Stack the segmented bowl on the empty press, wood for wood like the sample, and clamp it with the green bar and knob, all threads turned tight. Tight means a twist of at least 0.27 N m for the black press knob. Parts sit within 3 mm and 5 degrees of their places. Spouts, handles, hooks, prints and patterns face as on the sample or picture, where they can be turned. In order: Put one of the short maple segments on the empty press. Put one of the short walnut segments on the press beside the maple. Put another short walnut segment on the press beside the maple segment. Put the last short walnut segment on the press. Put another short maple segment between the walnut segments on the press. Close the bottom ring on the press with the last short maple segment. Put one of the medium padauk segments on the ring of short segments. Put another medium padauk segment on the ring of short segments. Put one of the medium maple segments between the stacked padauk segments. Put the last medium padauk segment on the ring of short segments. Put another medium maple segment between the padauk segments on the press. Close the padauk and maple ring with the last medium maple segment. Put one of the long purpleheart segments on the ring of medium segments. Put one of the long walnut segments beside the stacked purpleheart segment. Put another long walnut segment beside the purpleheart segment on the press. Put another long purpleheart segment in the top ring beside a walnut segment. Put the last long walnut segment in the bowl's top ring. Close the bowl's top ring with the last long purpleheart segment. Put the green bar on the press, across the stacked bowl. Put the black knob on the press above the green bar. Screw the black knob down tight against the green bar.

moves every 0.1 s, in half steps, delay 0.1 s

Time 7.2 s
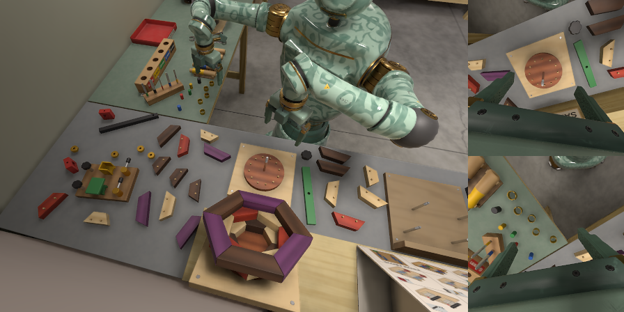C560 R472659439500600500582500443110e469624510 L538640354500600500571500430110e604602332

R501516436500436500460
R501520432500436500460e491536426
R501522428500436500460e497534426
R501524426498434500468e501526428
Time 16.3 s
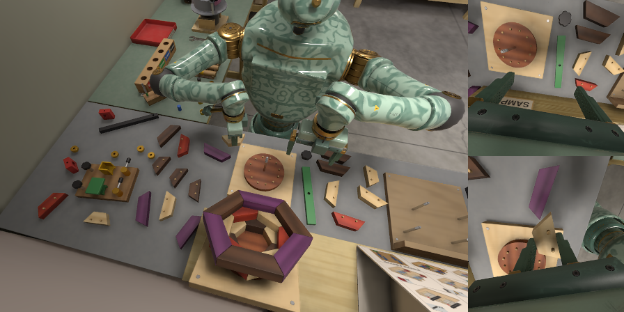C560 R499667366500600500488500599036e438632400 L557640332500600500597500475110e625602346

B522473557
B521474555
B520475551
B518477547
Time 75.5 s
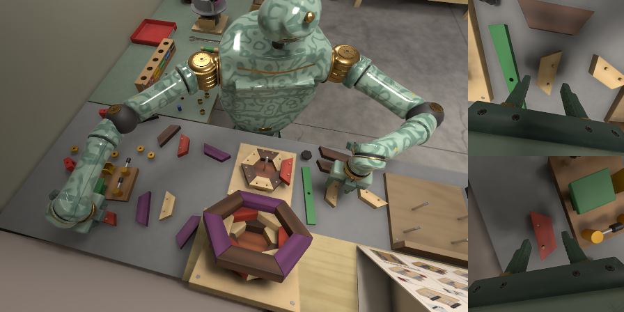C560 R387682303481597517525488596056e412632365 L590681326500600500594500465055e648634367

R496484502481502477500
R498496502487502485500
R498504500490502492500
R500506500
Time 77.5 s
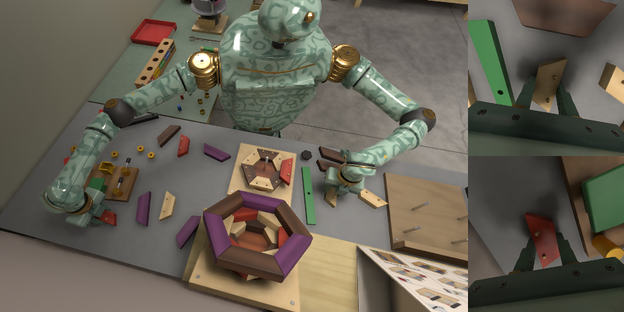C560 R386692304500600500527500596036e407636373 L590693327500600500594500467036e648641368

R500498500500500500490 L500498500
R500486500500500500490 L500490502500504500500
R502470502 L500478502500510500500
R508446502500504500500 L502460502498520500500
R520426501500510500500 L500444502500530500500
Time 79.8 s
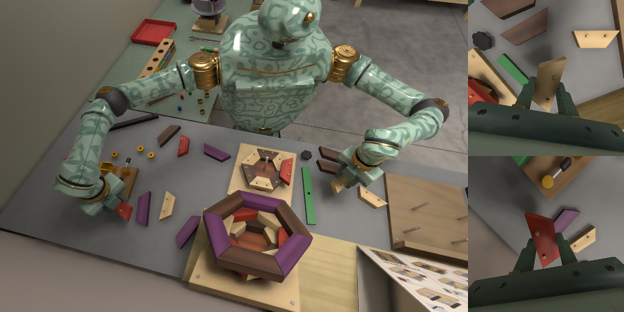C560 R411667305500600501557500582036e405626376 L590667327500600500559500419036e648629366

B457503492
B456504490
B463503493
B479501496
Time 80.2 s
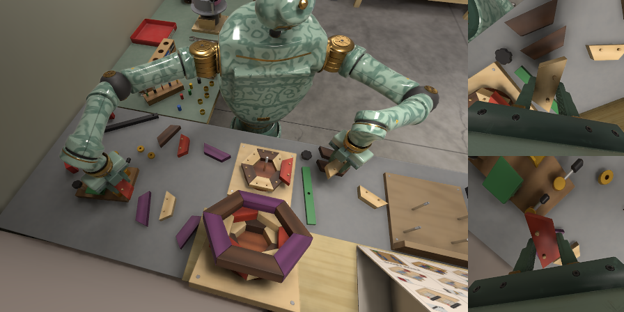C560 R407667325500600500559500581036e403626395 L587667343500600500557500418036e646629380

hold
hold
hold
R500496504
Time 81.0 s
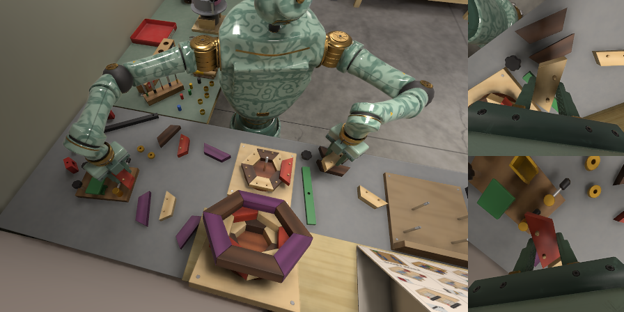C560 R406667331500600500559500581036e403626401 L586667347500600500556500417036e645629385

hold
R514492501
R532488501500502500500
R566488501
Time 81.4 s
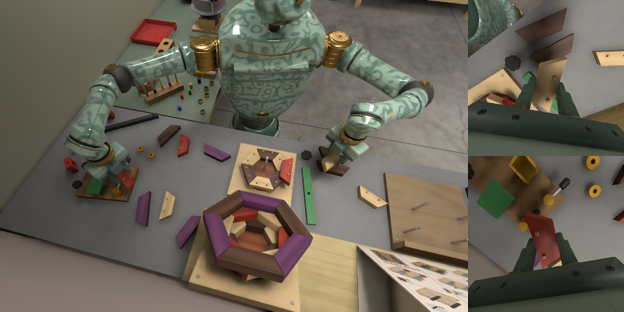C560 R407667331500600500559500580036e403626401 L586667347500600500556500417036e645629384

R596490502500502500500
R616492501500504500500
R626494502500504498500
R630498502500504498500
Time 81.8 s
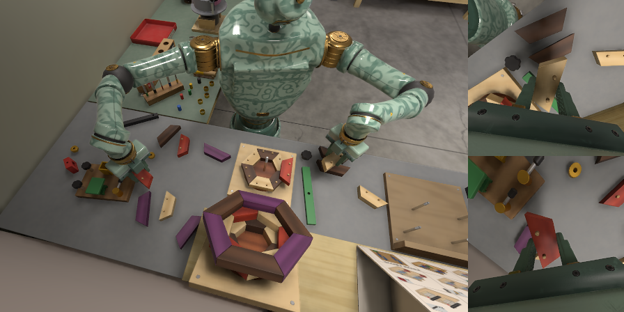C560 R426665331499600500561500579036e405625398 L586667347500600500556500417036e645629384

R630498502500504498500
R632498502500504498500
R632500502500504498500
R632502502500504498500
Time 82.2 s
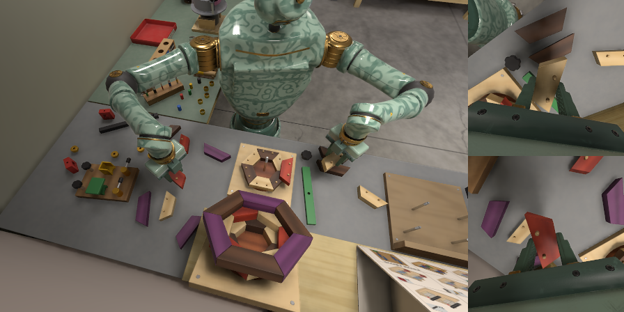C560 R454665331500600500564500577036e412623387 L586667347500600500556500417036e645629384

R630500502
R630502502500504500500
R626502502
R620504502498504498500
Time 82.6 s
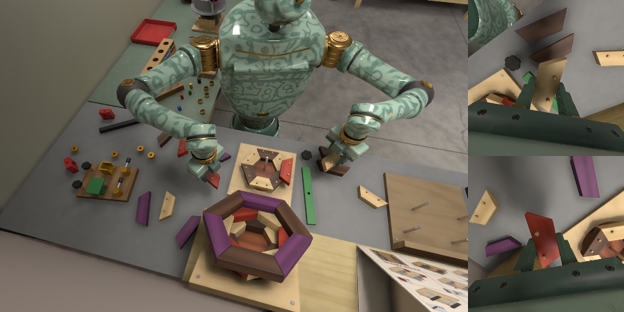C560 R479665331500600501565500576036e426620374 L586667347500600500556500417036e645629384

R610504501498504498500
R592504500
R574506499500502498500
R552508500
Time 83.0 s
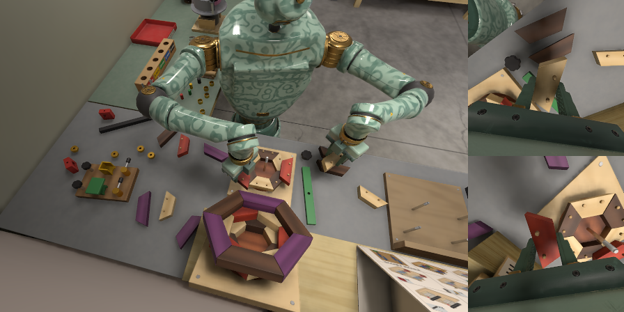C560 R504666331499600500567500574036e443618365 L586667347500600500556500417036e645629384

R534508502
R516504501498502500500
R506502500
hold
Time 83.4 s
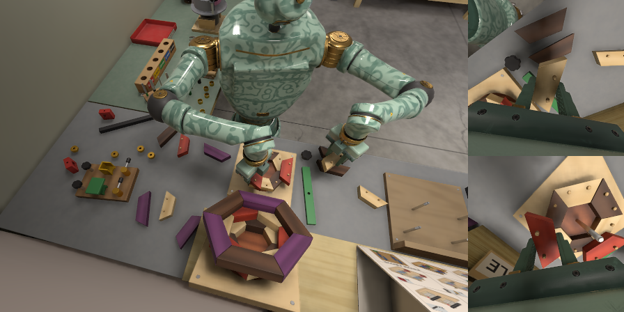C560 R514668331500600500568500573036e450618363 L586667347500600500556500417036e645629384

hold
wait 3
R498500502
hold
hold
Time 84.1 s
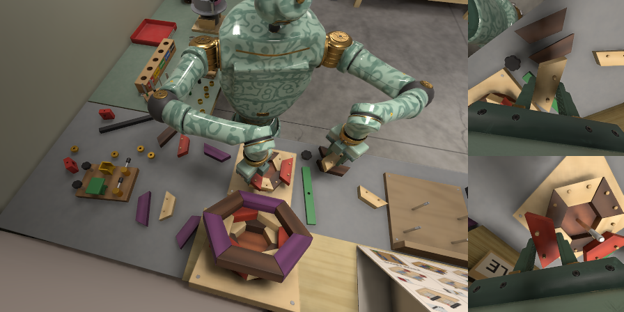C560 R514669330500600500569500573036e450618363 L586667347500600500556500417036e645629385

hold
R500508502
R500518502500500498500
R500522502
R502520504
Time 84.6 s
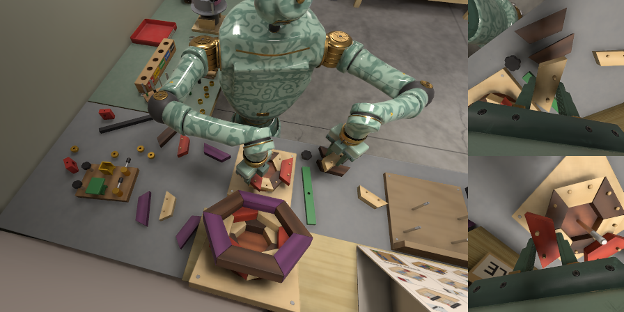C560 R514671331500600500569500573036e450620363 L587667347500600500556500417036e645629385

R504516504
R502512504
R500508502
R500506500
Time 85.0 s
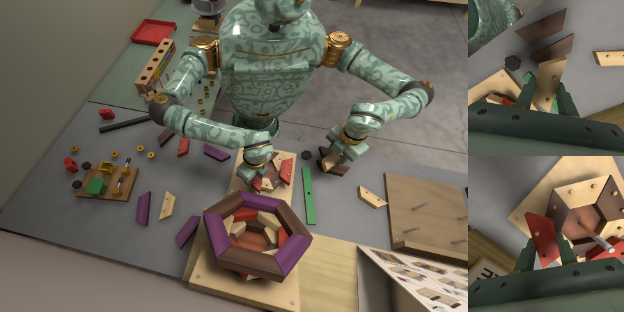C560 R515674331501600500569500573036e449622362 L586667347500600500556500417036e645629385

R500508500
R500512502
R500516502
R500520502
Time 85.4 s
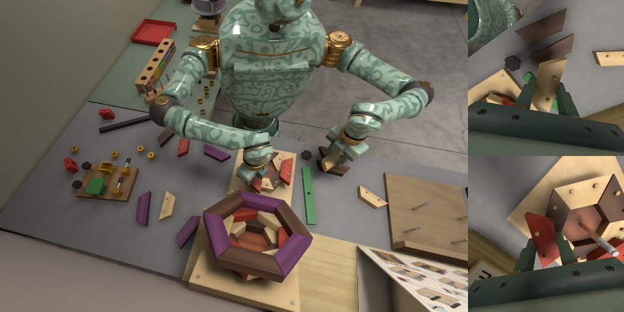C560 R515676331501600500569500573036e449623362 L587667347500600500556500417036e645629385

R500522502
R500524502
R500526502
R500526502
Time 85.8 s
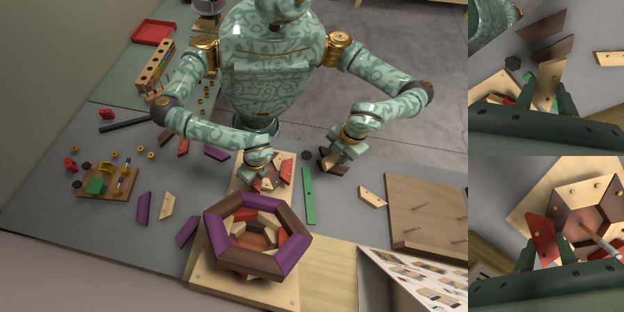C560 R515677331500600500569500573036e450624362 L586667347500600500556500417036e645629385

hold
hold
R498514502498500500513 L494494496500502500500
R498502502 L484486491500504500500
R500494500 L463482486500506500500
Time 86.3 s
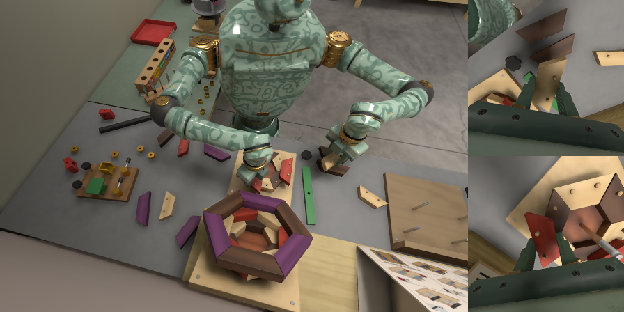C560 R515677331500600500568500573045e450624362 L586667347500600500556500417036e645629384

R500484500 L443478481500510500500
R498480502500498500500 L431482477500512500500
R494470504500492500500 L425486473498512500500
R481454513500476500500 L421488472498512500500
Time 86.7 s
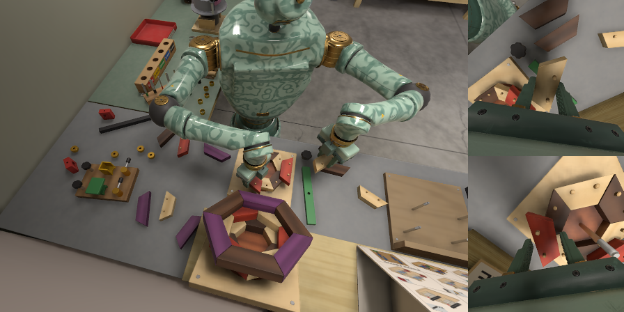C560 R514675331500600500568500573049e449623362 L575663343500600501550500413036e635626377

R465446524500458500506 L421488472498512502500e426502465
R448456536500444500500 L421492472498512502500e423506468
R440472541500436500500 L421496470500512502500e421504472
R434486545500434500500 L421498470500512500500e419504476
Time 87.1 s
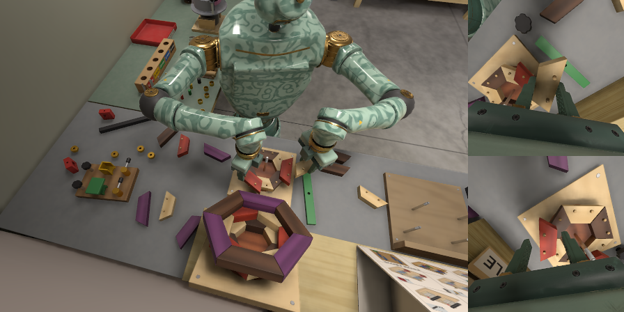C560 R508666336501600499545500589055e442619366 L558661336500600500542500409036e619625369

R430492547502434500500 L421500472498512500500
R428496549502434502500 L427506475498512502500
R428500551500434502500e434528545 L437514477498510502500
R428506551500436502500 L453524482498508502500
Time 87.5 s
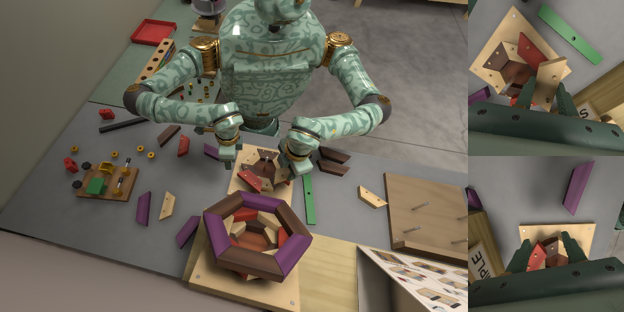C560 R493664346501600500497500600055e427622373 L542662330500600501534501406036e601625365

R428510551502436502500 L468530489498506500500
R428510551502434502500 L484528493498504500500
R428512551502434500500 L494520498
R426514551502434500500 L498510500
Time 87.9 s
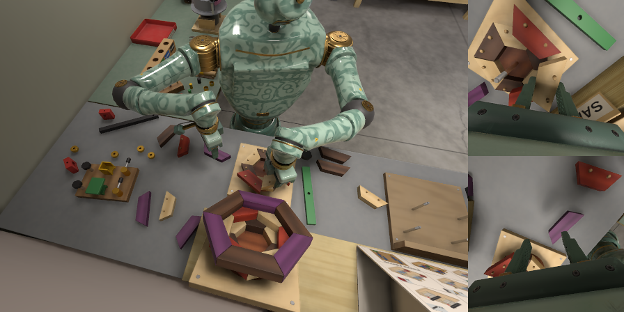C560 R478665356500600499451501587055e414628385 L534668327501600500529500404036e593630365

R426518551500436502500 L500504502
R430520551500436502500
R432522549502436502500
R438524543502440500500
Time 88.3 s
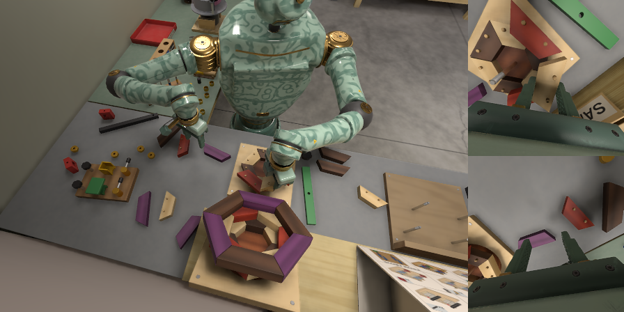C560 R462669367500600499416501554055e402632403 L534669327500600500529500404036e593631365

R444526537500444500500 L500500500
R456528532500452502500
R467530525500462502500
R481528515500474500500
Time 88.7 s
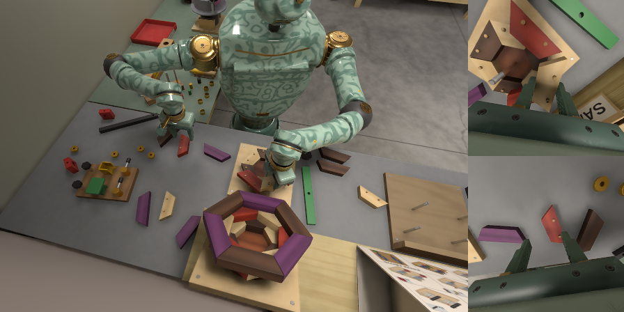C560 R450675375500600500401500516055e395630421 L534669327500600500529500404036e593631365

R490524508500486500500
R496514504500494500500
R500506502
hold
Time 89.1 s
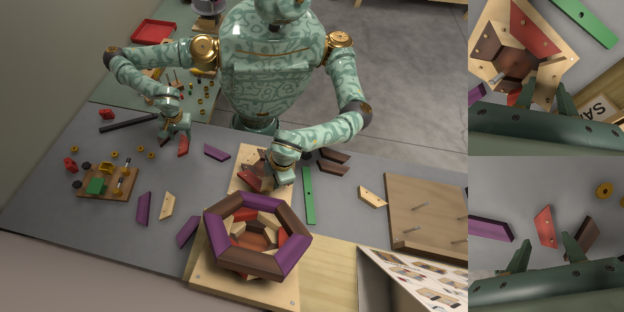C560 R447680377500600500400500503055e395628427 L534669327500600500529500404036e593631365

hold
hold
hold
R500512500 L504510500
R500524500 L506522500
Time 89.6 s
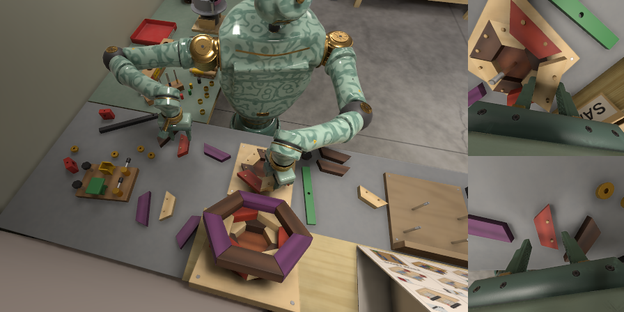C560 R447680377500600500400500503055e394628427 L534669327500600500529500404036e593631365

R500534502502498500500 L506526502500498500500
R502538502 L502522504
R502538502500500500500 L500516504
R500532500 L498510504
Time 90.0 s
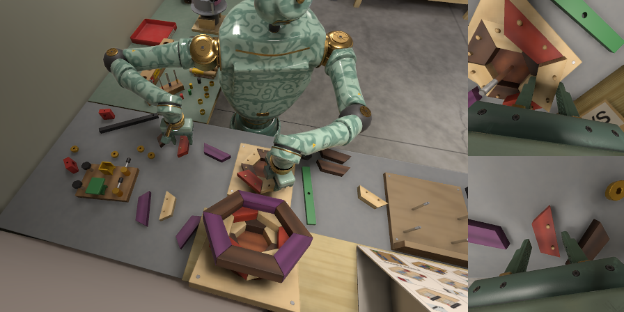C560 R447688377500600501400500502055e395629426 L535675327500600500530500405036e594635365

R500522502 L500508502
R500512502500500500460 L500508502
R500504502500500500460 L500510502
R500500500500500500462 L500512502
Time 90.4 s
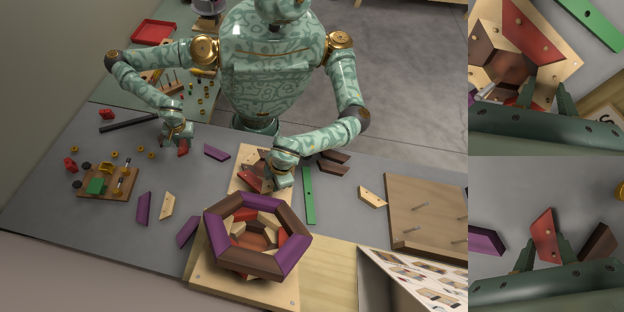C560 R447693377500600501400500502037e395630426 L535677327500600500530500405036e594636365

L500518500
L500522500e500524502
L502524500
L502526500
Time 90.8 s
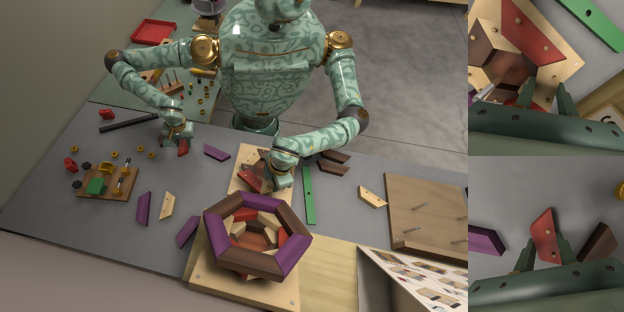C560 R447693377500600501400500502036e395630425 L535677327500600500530500404036e594637365

L502528500
L502530500
hold
L502528500500500500500
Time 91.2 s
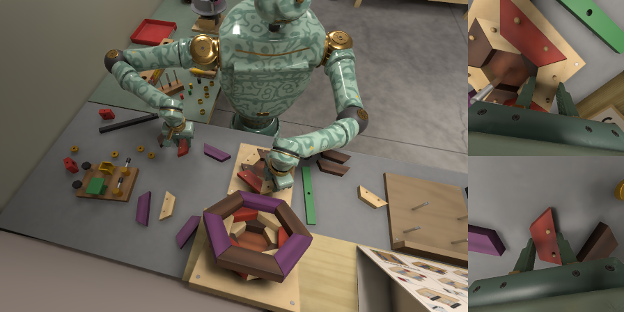C560 R447693377500600500400500502036e395630425 L535678327500600500529500404036e594638365

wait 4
R500500496
hold
hold
hold
R502490496 L502514500500500500513
R502474496500502500500 L502502500
R508452496500506500500 L500492500
